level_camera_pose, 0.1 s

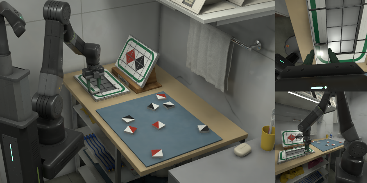R -222 1172 2078, 0 100 0, 88 0 48, 47. Base. Camera 1215, 1 50 87, 100 -2 0
R444793770500600500588500548047 B500500500

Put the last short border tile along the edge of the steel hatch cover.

R444794770500600500588500548037
